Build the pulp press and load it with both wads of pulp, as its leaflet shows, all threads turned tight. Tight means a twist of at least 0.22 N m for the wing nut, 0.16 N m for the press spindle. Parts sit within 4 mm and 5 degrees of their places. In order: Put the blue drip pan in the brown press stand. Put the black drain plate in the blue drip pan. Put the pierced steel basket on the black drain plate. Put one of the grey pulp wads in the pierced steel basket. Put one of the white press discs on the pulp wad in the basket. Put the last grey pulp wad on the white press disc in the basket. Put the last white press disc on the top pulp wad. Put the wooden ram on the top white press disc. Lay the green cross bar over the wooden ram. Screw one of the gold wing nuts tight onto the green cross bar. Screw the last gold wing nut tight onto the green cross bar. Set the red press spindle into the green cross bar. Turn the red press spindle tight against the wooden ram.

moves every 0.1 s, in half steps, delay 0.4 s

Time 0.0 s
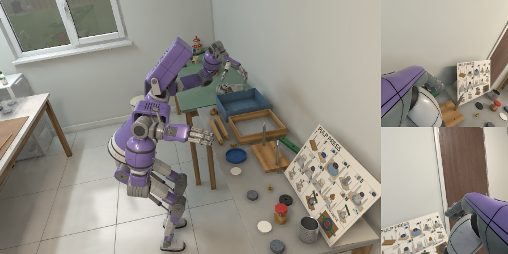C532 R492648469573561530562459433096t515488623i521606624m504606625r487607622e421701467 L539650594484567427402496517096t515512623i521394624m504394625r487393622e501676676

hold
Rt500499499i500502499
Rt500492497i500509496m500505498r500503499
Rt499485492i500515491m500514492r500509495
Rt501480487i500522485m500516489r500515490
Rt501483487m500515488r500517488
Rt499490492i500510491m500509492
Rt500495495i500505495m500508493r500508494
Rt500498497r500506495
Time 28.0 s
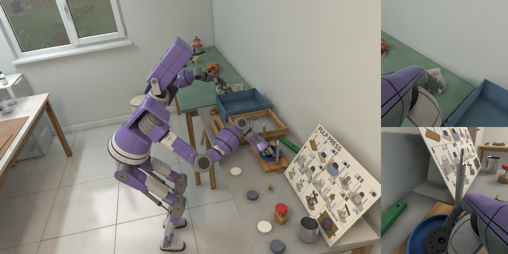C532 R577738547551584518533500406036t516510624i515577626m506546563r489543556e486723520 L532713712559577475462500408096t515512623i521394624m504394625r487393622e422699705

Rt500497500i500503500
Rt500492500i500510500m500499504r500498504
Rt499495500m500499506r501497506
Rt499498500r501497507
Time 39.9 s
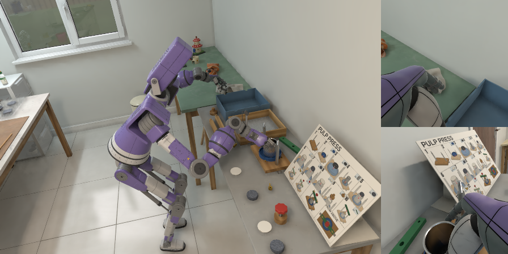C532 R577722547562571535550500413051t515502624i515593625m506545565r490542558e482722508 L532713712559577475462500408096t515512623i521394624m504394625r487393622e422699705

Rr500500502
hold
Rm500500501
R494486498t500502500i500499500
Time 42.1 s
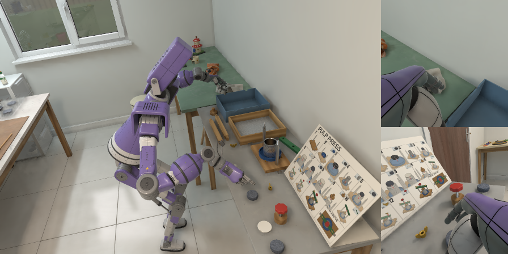C532 R537728489562573530543501410048t515504625i515589626m506544575r490540566e428704467 L532713712560576475462500408096t515512623i521394624m504394625r487393622e422699705

hold
R500500500500502500500
hold
hold
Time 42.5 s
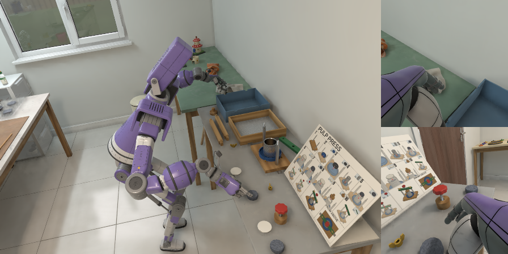C532 R533731478562573529542501409048t515504625i515589626m506544575r490540566e419703468 L532713712559577475462500408096t515512623i521394624m504394625r487393622e422699705

R512518506e514500498
R524536512e528506500
R532548514498500500500
R532546514
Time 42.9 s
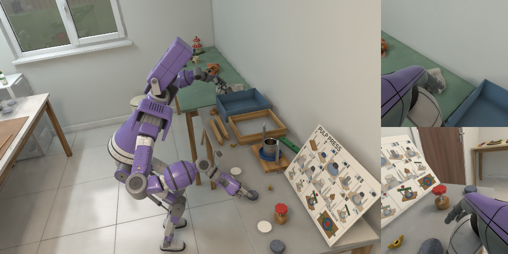C532 R533731477562573528541500409048t515504625i515589626m506544575r490540566e419703468 L532713712559577475462500408096t515512623i521394624m504394625r487393622e422699705

R526538512
R518526508
R508512504
hold
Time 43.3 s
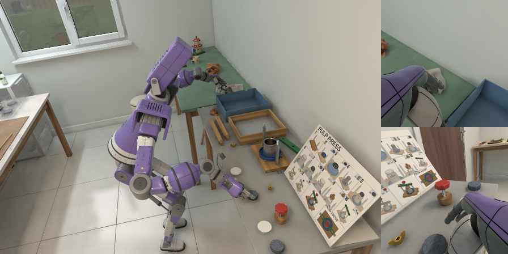C532 R537737479562573528541500409048t515504625i515589626m506544575r490540566e424705468 L532713712559577475462500408096t515512623i521394624m504394625r487393622e422699705

hold
Rt500501500
Rt500503500i500498500
hold
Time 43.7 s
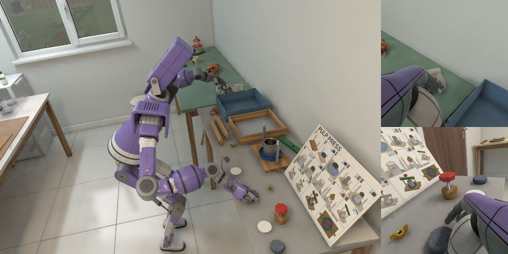C532 R541743481562573528541500409048t515504625i515589626m506544575r490540566e428710471 L532713712559577475462500408096t515512623i521394624m504394625r487393622e422699705

Rt500503500
Rt500503500i500498500
Ri500498500
Rt500503500i500498500
Ri500498500
Rt500503500i500497500
hold
Rt500503500i500497500
Ri500497500
Rt500503500i500496500
Rt500503500i500496500
Rt500504500i500495500
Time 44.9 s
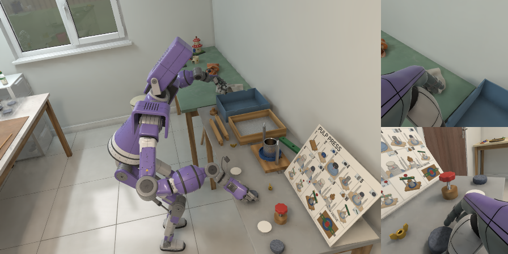C532 R541743481562573528541500409037t515512625i515583626m506544575r490540566e428710471 L532713712559577475462500408096t515512623i521394624m504394625r487393622e422699705

Rt500499500i500499500
Rt500504499i500495499m500500499
Rt500508499i500491499m500500497r500500497
Rt501512498i501489498
Rm500500497r500500497
Rt500513498i501488498m500500497r500500497
Rm500500497
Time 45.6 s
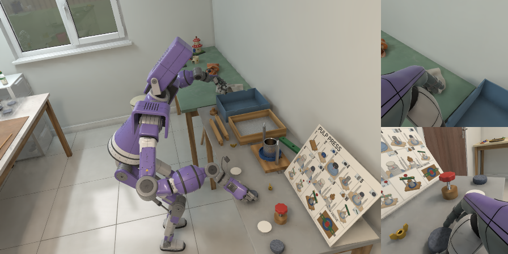C532 R541743481562573528541500409033t515513625i515579626m506544574r490540566e428710471 L532713712559577475462500408096t515512623i521394624m504394625r487393622e422699705

Rm500500497r500500497
R500496500m500500497r500500497
R502468506
R506438518t501512499m500500497r500501497e518474484
R514428550e540484490
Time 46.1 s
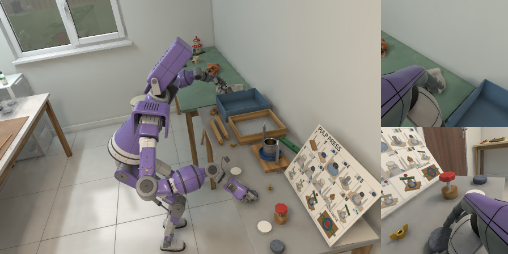C532 R541743481562573528541500409031t515515624i515578625m506544569r490540561e428710471 L532713712559577475462500408096t515512623i521394624m504394625r487393622e422699705

R522432582500498502500m500500497
R528440600500496502500m500501498r500501499
R530442606500494500500
R530444610
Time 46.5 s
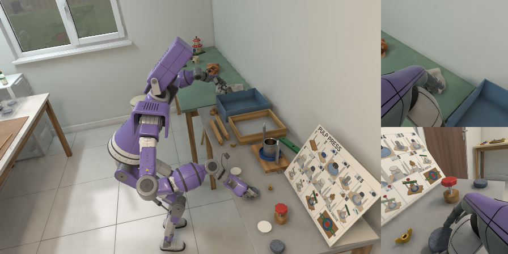C532 R541737483562573528541500409031t515515624i515578625m506544566r490541558e429708469 L532713712559577475462500408096t515512623i521394624m504394625r487393622e422699705

R530442610500496500500
R530444608500494500500e608516562
R532444610e610506570
R542454606500496500500e606500578
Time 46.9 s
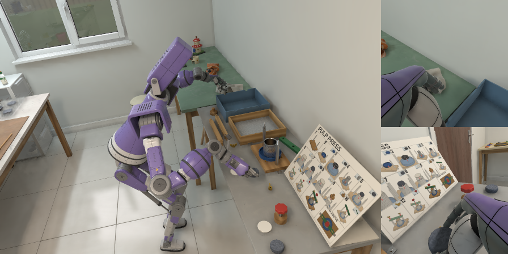C532 R547723502561574529543500410031t515515624i515577625m506545563r490542556e445712473 L532713712559577476462500407096t515512623i521394624m504394625r487393622e422699705

R558466602502494500500e596494584
R578494584502494500500e574492576
R592514568e558492568
R582526546500496498500
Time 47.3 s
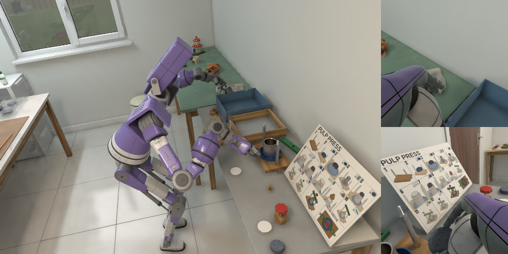C532 R553712524560574530545499411031t515515624i515577625m506545563r490542556e468717487 L532713712559577476462500407096t515512623i521394624m504394625r487393622e422699705

R562524530
R534514512
R512506502
hold
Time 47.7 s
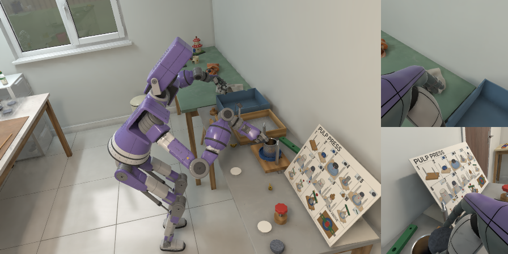C532 R568709543559574533548500412031t515515624i515577625m506545563r490542556e485715503 L532713712559577476462500407096t515512623i521394624m504394625r487393622e422699705

hold
hold
R500500500
R500506500
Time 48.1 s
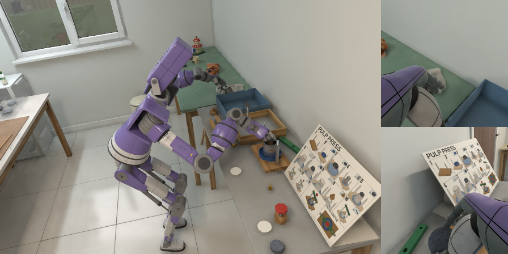C532 R577712547559573533549500413031t515515624i515577625m506545563r490542556e488715508 L532713712559577475462500408096t515512623i521394624m504394625r487393622e422699705

R502518500
R502526500
R500524500
R498518500
hold
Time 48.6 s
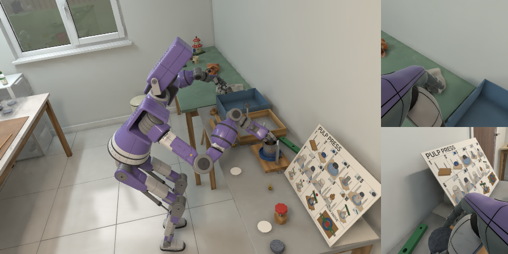C532 R577712547559573534549500413031t515515624i515577625m506545563r490542556e488715508 L532713712559577475462500408096t515512623i521394624m504394625r487393622e422699705

hold
hold
Rt500506499i501494499
Rt499500500i500499500
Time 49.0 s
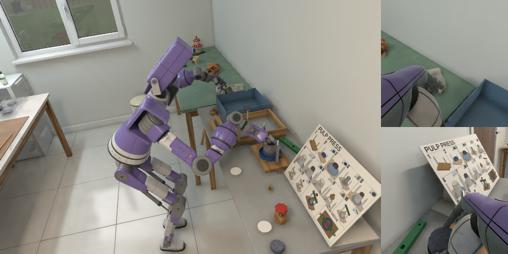C532 R577717547559573534549500413031t515515624i515577625m506545563r490542556e486717508 L532713712559577475462500408096t515512623i521394624m504394625r487393622e422699705

Rt500499500i500501500
Rt500499500i500502500
Rt501498500i500502500
Rt501497500i500503500
Rt500493500i500507500m500499504r500499504
Rm500498507r500499505
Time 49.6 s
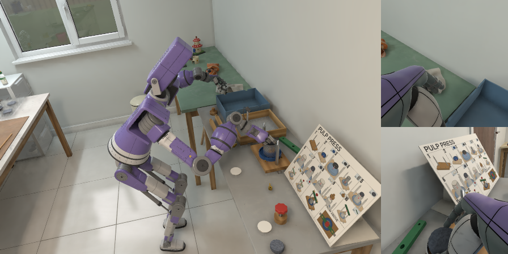C532 R577717547559573534549500413034t514513624i514579625m506545563r490542556e486718508 L532713712559577475462500408096t515512623i521394624m504394625r487393622e422699705

Rt500496500m500498508r500499505
Rm500500506r500499506
Rm500501504r500499505
hold
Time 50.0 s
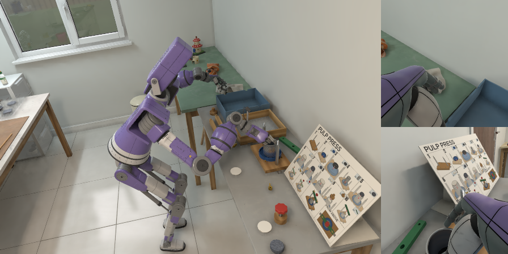C532 R577717547559573534549500413039t515510624i514583625m506545564r490542557e486717508 L532713712559577475462500408096t515512623i521394624m504394625r487393622e422699705

hold
R484478492500498502500t500498500i501503500m500500501
R460458484500492502500e492488468
R424464476498480502500i500502500e462494436
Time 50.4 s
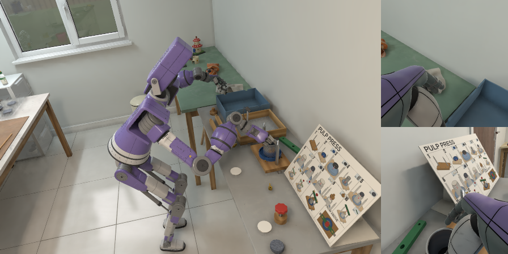C532 R577717547559573534549500413044t515506624i514587625m506544573r490540564e486717508 L532713712559577475462500408096t515512623i521394624m504394625r487393622e422699705

R396486468498468502500e428502408
R386500452498460502500e398496388
R386504436498458502500
R400504422498458504500
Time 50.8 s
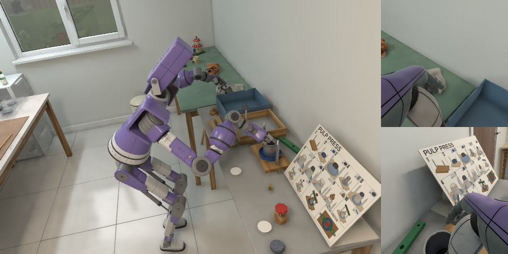C532 R573713546558574535551500414047t515505624i515589625m506544574r490540566e485716505 L532713712559577475462500408096t515512623i521394624m504394625r487393622e422699705

R408506412498460504500
R428504424498466502500e362392402
R448500444498474502500
R460500456500478502500e422436470
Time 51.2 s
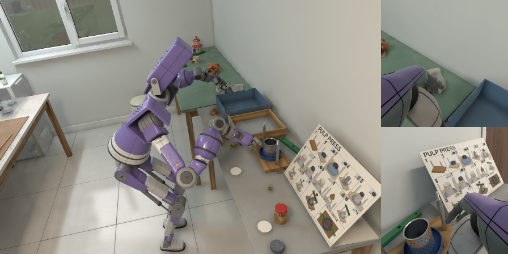C532 R551712537548575547571499429047t515504624i515589625m506544574r490540566e466715484 L532713712559577475462500408096t515512623i521394624m504394625r487393622e422699705

R464502458500480502500e430496496
R462504454500482502500e438530512
R464502456498484502500e446532514
R476502470498490500500e466518510
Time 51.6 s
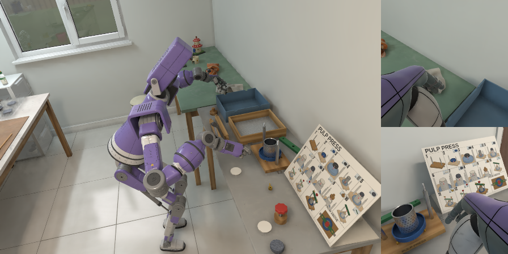C532 R535712522534576555586499448047t515504624i515589625m506544574r490540566e438696464 L532713712559576475462500408096t515512623i521394624m504394625r487393622e422699705

hold
R498500498
R500498500
hold
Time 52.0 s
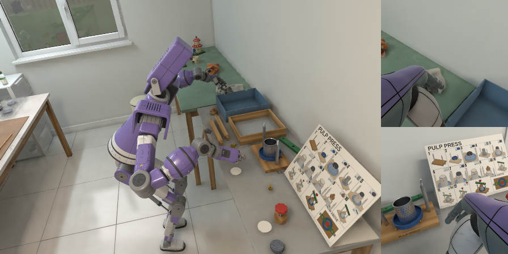C532 R527713513525577559592500460047t515504624i515589625m506544574r490540566e425698465 L532713712559576475462500408096t515512623i521394624m504394625r487393622e422699705

R500502500
L500502500
R500502500e498494500 Le498492500
Re496488502 L500502500e496486498
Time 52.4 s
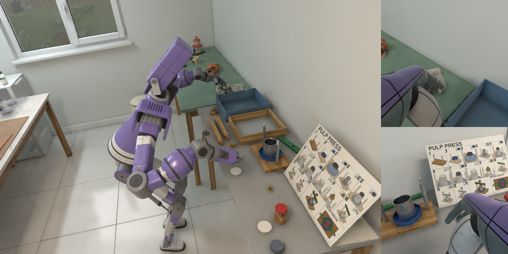C532 R525713511525577559592500462047t515504624i515589625m506544574r490540566e423699465 L532713712559577475462500408096t515512623i521394624m504394625r487393622e422699705

Re496484504 Le496482496
Re494482506 Le496482496
R500504500e492480506 L500502500e494478494
Re492478508 Le494474494
Re492476508 Le494474494
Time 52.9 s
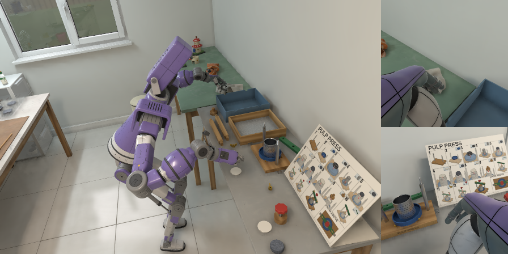C532 R525713511525577559592500462047t515504624i515589625m506544574r490540566e423698466 L532713712559577475462500408096t515512623i521394624m504394625r487393622e421698705

Re494476508 Le496474494
Re494476510 Le496474494
Re494476510 Le496472492
Re494476512 Le496472492
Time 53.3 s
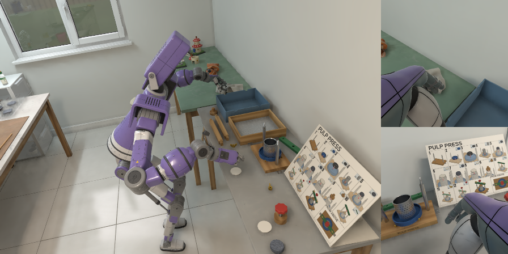C532 R525713511525577559592500462047t515504624i515589625m506544574r490540566e421694467 L532713712559577475462500408096t515512623i521394624m504394625r487393622e420693704

R500500500e494476512 Le498474492
Re496480510 L500500500e498478494
Re496484508 Le500484494
R498498500 L500498500
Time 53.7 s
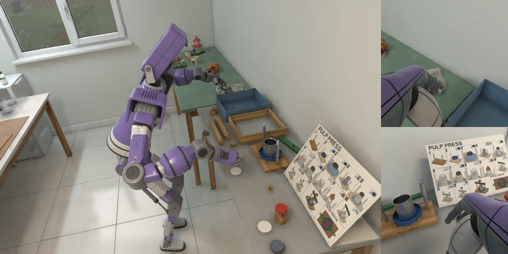C532 R525713511525577559592500462047t515504624i515589625m506544574r490540566e420689469 L532713712559577475462500408096t515512623i521394624m504394625r487393622e419688702

R500496500e500492504 Le500492498
R500498500e500496502
Re500496500
hold
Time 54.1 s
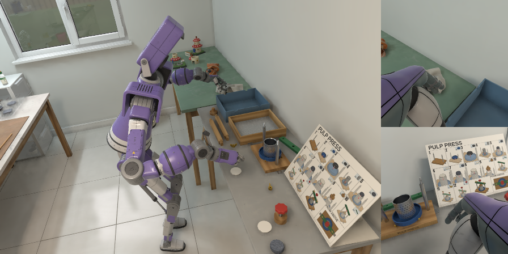C532 R525713511525577559592500462047t515504624i515589625m506544574r490540566e419684471 L532713712559577475462500408096t515512623i521394624m504394625r487393622e419683701

R500498500
hold
R500502502498500502500t500503500i500498500
R502512512488504508500t500505500i500494500
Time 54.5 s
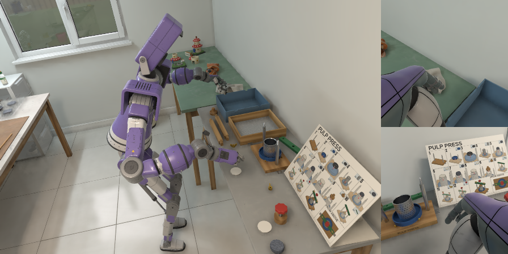C532 R525713511524577559592500462047t515504624i515589625m506544574r490540566e418683471 L532713712559577475462500408096t515512623i521394624m504394625r487393622e419682701

R504526524474508514500t500502500i500498500
R506540538458514522500
R508552546446520528500
R510554548444522528500
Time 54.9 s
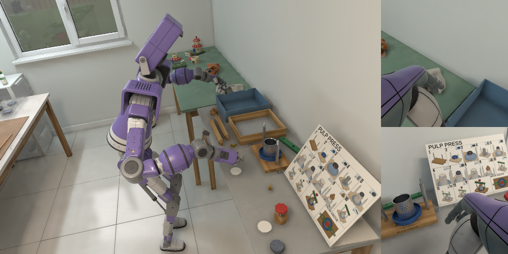C532 R525714512524578558592501462046t515505624i515588625m506544574r490540566e419683471 L532713712559577475462500408096t515512623i521394624m504394625r487393622e419682701

R510550546448520526500
R508540538456516522500
R506530530468510516500
R502518516482504510500
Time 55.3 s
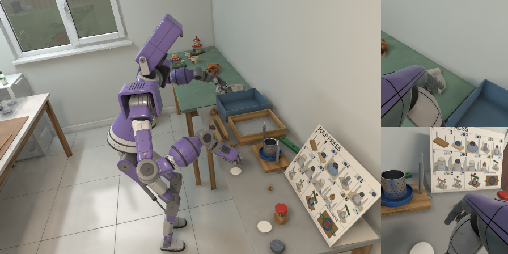C532 R526724519514595529587502451043t515507624i515587625m506544574r490540566e431691476 L532713712559577476462500407096t515512623i521394624m504394625r487393622e419682701

hold
hold
hold
R504532502
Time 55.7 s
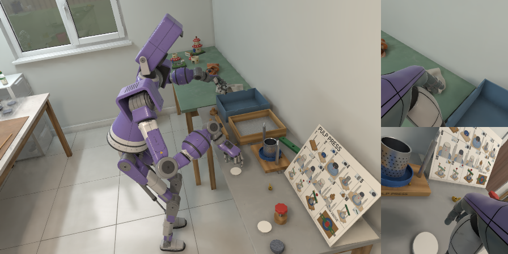C532 R527732525502600501581499442044t515507624i515587625m506544574r490540566e448701490 L533713712559577475462500407096t515512623i521394624m504394625r487393622e419682701

R510564506500502500500
R510568506
R508548504
R504526502
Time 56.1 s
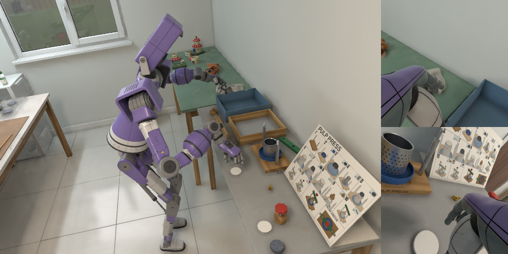C532 R527732525501600499581499442044t515507624i515587625m506544574r490540566e450701492 L532713712559577475462500408096t515512623i521394624m504394625r487393622e419682701

hold
hold
Rt500502500i500497500
R498504500t500505500i500494500 L500500500
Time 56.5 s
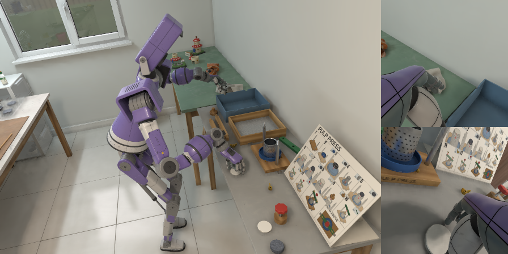C532 R529745526501600499581499441044t515506624i515587625m506544574r490540566e448704495 L532713712559577475462500408096t515512623i521394624m504394625r487393622e419682701

hold
Rt501505500i501494500
Rt501505500i501494500
hold
Rt501505500i500495500
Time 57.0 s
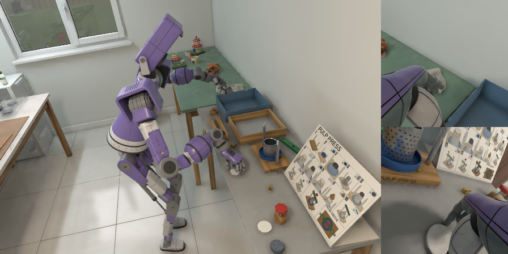C532 R529745526501600500581499441042t514507624i515584625m506544574r490540566e448704495 L532713712559577475462500408096t515512623i521394624m504394625r487393622e419682701

Rt501505500i500495500
Rt501506500
Rt500502500i500499500
Rt500503500i500498500m500500499r500500499
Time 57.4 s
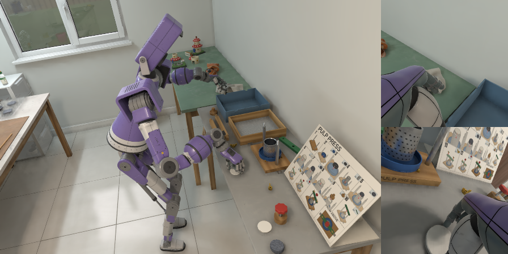C532 R529745526501600499581499441038t515508624i515579625m506544574r490540566e448704495 L532713712559577475462500408096t515512623i521394624m504394625r487393622e419682701

Rt500504500i500497500m500500498r500500498
Rm500500497
Rr500501498
hold
R498504498500500500500
hold
R500502500
R500502500
R500500500
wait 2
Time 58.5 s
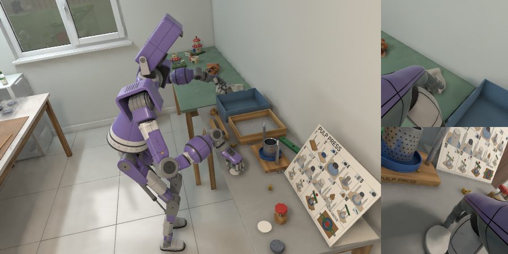C532 R529745526501600500581499441037t515509624i515577625m506544571r490541563e448704495 L532713712559577475462500408096t515512623i521394624m504394625r487393622e419682701

R500498498
hold
R500496500i501497500m500500499
R500494502
R500492500
R500492500
R500492500
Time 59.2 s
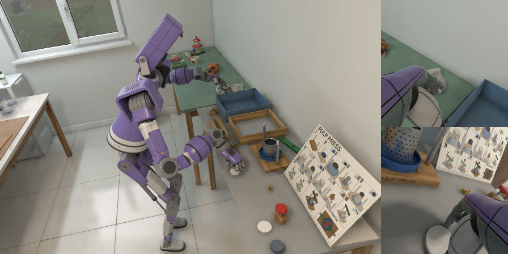C532 R529744526501600499581499441036t515510624i515578625m506544571r490541563e448704495 L532713712559577475462500408096t515512623i521394624m504394625r487393622e419682701

R500490500
hold
hold
hold
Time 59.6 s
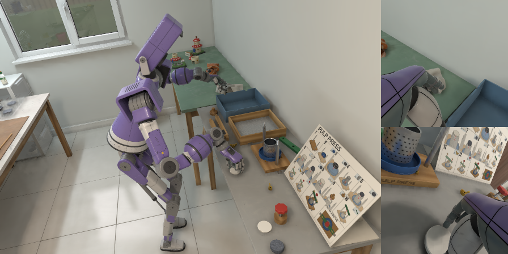C532 R529743526501600499581499441036t515510624i516578626m506544570r490541563e448704495 L532713712559577475462500408096t515512623i521394624m504394625r487393622e419682701

R500492500
R500480500
R504468502
R510462506
R522458516
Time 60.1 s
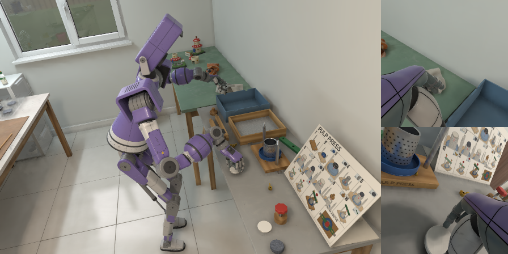C532 R529742526501600499581499441036t515510624i516578626m506544570r490541563e448704495 L532713712559577475462500408096t515512623i521394624m504394625r487393622e419682701

R538454524
R552452534500502500500e566488536
R562452540e574484544
R566450544500502500500e576480550
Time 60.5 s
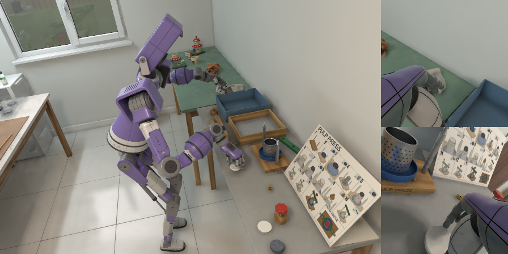C532 R530736526501600499581499441036t515510624i516578626m506544570r490541563e451703495 L532713712559577475462500408096t515512623i521394624m504394625r487393622e419682701

R568448546
R570446544
R572448546500502500500
R574454542
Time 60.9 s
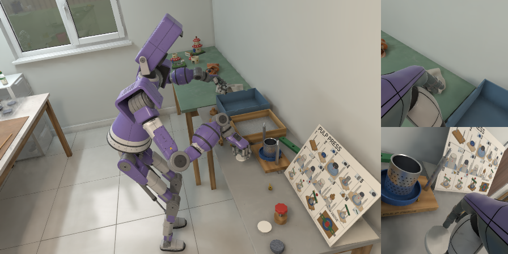C532 R540726533501600499580499440036t515510624i516578626m506544570r490541563e463701502 L532713712559577475462500407096t515512623i521394624m504394625r487393622e419682701

R574464536500502498500
R574482522
R568502512500502498500
R556512502
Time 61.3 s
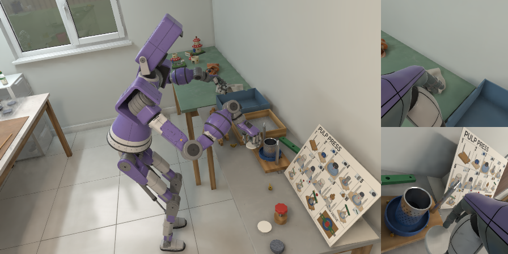C532 R555715542501600500580499440036t515510624i516578626m506544570r490541563e479695514 L532713712559577475462500407096t515512623i521394624m504394625r487393622e419682701

R546514500
R534512498
R524510496
R512504498
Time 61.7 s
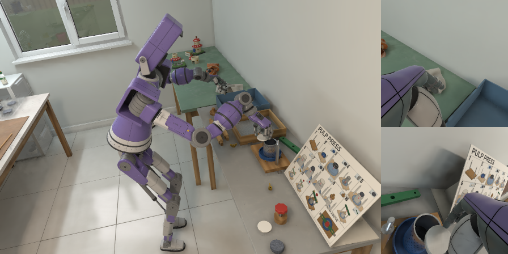C532 R570711547500600499579499438036t515510624i516578626m506544570r490541563e489687524 L532713712559577475462500407096t515512623i521394624m504394625r487393622e419682701

hold
hold
hold
R502516498
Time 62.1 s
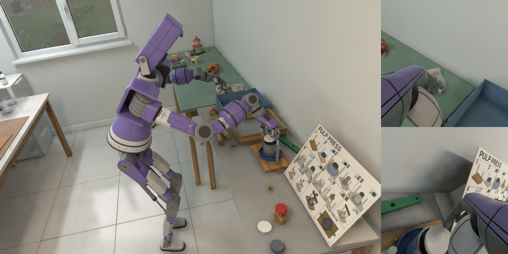C532 R578713547501600499579499438036t515510624i516578626m506544570r490541563e492683528 L532713712559577475462500408096t515512623i521394624m504394625r487393622e419682701

R502528498
R502524500
R500508500
hold
